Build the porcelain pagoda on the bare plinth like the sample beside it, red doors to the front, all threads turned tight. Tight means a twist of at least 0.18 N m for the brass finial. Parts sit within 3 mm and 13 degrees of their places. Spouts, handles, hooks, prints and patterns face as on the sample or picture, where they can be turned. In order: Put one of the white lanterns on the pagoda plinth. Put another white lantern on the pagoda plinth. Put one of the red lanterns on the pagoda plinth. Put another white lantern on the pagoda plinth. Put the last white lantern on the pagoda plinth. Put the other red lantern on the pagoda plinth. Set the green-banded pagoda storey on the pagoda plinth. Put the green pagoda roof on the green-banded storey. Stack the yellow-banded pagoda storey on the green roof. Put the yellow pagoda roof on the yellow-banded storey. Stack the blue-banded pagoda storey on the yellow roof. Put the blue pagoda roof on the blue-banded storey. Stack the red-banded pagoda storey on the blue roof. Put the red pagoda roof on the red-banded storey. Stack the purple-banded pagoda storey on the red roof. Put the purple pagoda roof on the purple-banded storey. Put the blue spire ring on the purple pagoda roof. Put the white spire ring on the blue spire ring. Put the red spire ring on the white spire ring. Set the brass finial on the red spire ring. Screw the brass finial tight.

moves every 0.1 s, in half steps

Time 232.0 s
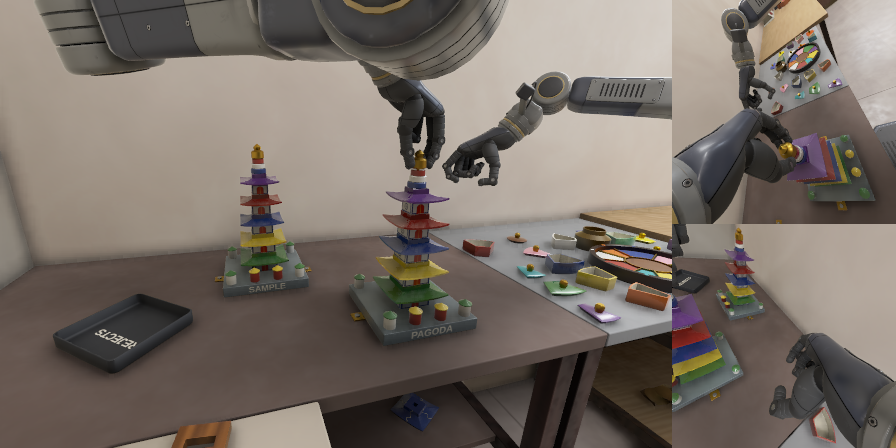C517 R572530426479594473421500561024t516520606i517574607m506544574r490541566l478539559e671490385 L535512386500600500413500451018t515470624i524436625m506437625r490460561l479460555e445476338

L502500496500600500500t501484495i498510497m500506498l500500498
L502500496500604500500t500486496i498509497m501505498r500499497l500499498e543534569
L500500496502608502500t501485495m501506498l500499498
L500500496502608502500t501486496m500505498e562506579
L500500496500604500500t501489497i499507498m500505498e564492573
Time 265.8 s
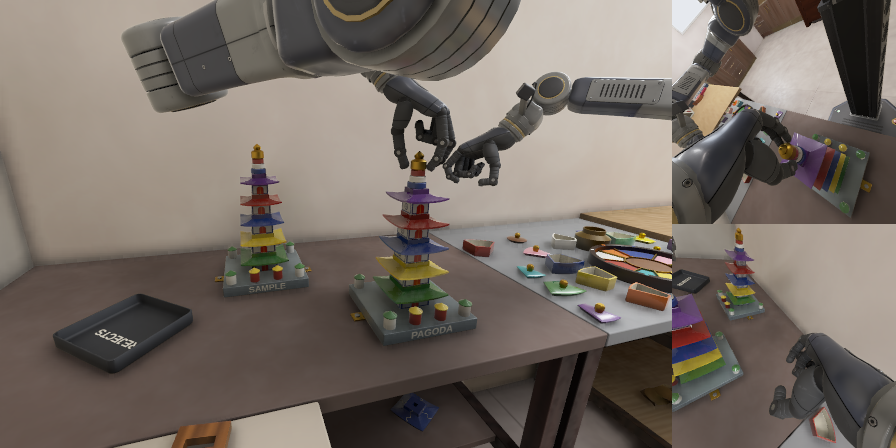C517 R573530426479594473421500561024t516520606i517574607m506544574r490541566l478539559e671490385 L535513386499600500403500526028t516475624i524431625m506432625r491460563l478461558e453483352

Re498502502 L498498498502402498500r500500502e454472428
Re500494502 L500500496500402498500
L500500496500408498500r499500502
L500498498500414498500t499498500i500501500m500501500
L502498498500424498500t499495500i500504500m500504500
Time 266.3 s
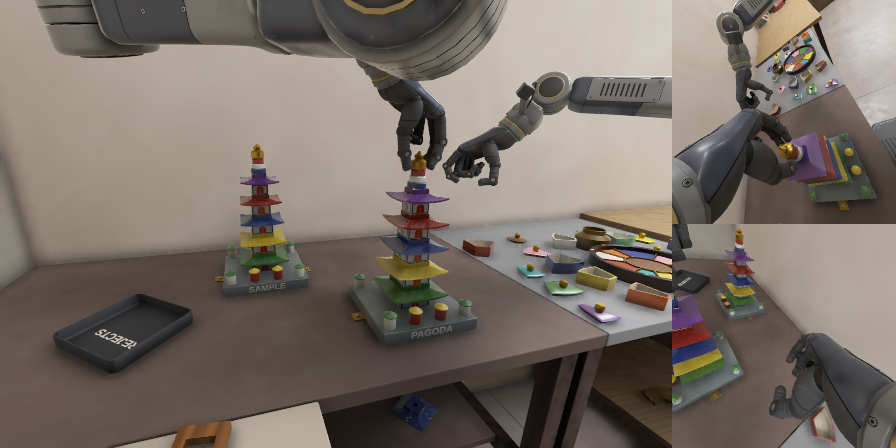C517 R572530426479594473421500561024t516520606i517574607m506544574r490541566l478539559e671489385 L535513386499600500419500441028t515475624i524432625m506432625r490460566l478461559e444470336

L502498498500436498500e510460505
L502498498500456498500t500495500i500504500m500504500e508492515
L500498498500474498500t501500500i500504500m500504500e506508515
L500500498i500504500m500504500e503514510
L502500498498502500500i499500500m500504500e501524510
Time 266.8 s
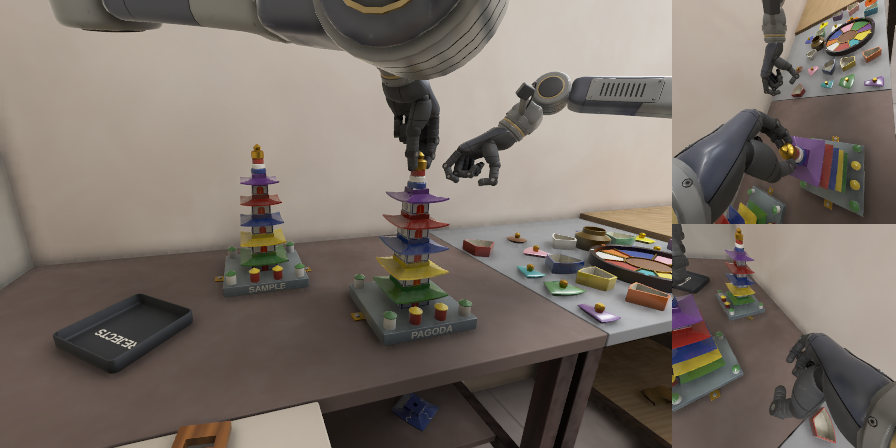C517 R572530426479594473421500561024t516520606i517574607m506544574r490541566l478539559e671489385 L535513387501600501445501416021t514473625i524437625m506437625r490460566l478461559e445466338

L500500498500518502500t501491498i499502499m500501499e494532501
L500500496500534502500t502482495i499505498m500504498r500500497l501500498
L498500496500554500500t502475492i499510497m499507496
L500500498500574500500m499508497l501499497
L502500498500586500500t500479493i498512496r500500497
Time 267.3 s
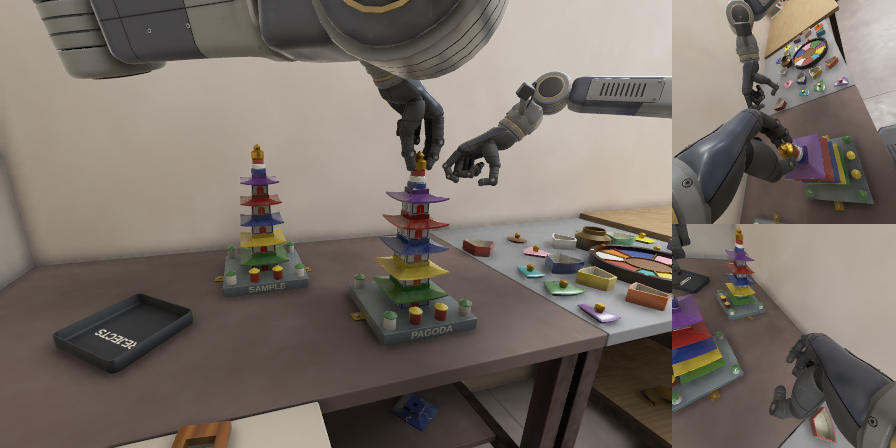C517 R572530426479594473421500561024t516520606i517574607m506544574r490541566l478539559e671489385 L534513386500600500417500445016t517469624i524436625m505438624r490460563l479460557e445478339

L502500498500594500500t498481493l501500498
L502500498500598500500m501507497r500500497l500500498e532534554
L502500498500598502500t496484495i498510497m501506498r500500497l500500498
L502500496502598502500t496482494i498511497m501506497l500500498e547500568
L500500496500598500500t495481493i498512496m501507497r500499497l500499498e553484568
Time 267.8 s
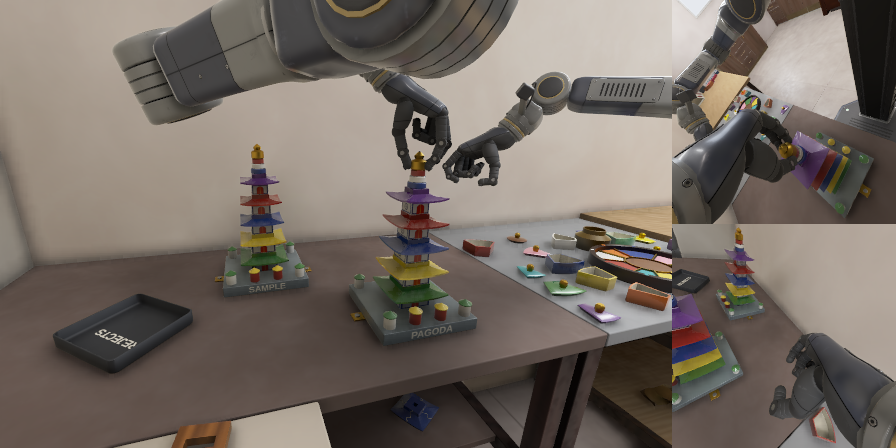C517 R573530426479594473421500561024t516520606i517574607m506544574r490541566l478539559e671489385 L535513387500600500405500532016t518469624i524436625m505439624r490460559l478460554e454485354

L500500496500582500500t497490497i499506498m500503498r500500499l500500499
L498500496500550500500t500499500i501500500m500501500r500500501l500500501
L498500496500522500500t500501500i500498500m500498500
Lt499502500i500497500m500497500
Lt499503500i500496500m500495500
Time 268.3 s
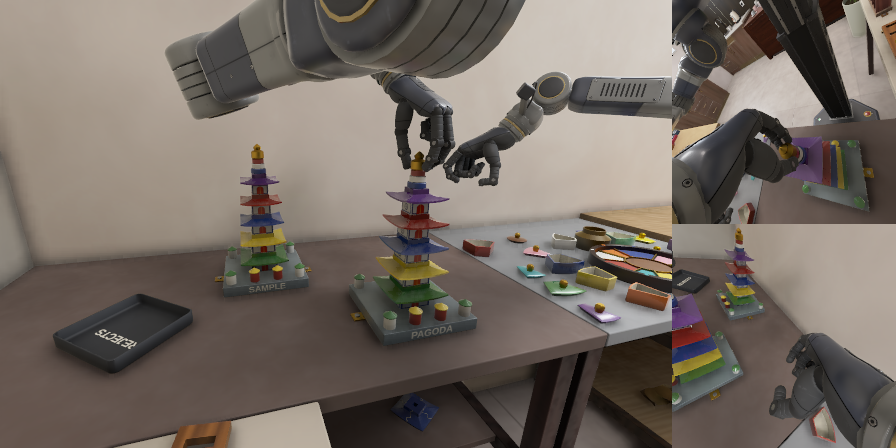C517 R573530426479594473421500561024t516520606i517574607m506544574r490541566l478539559e671489385 L535513387501600499426501568020t519471625i524435625m505438624r490460560l478460554e462484362

L498500498502500502500i500497500
hold
L500498498500496500500t498501500m500498500r500500502l500500501
L498498496500492500500t498501500m501498501l500500502
L498498496500470500500t497501500
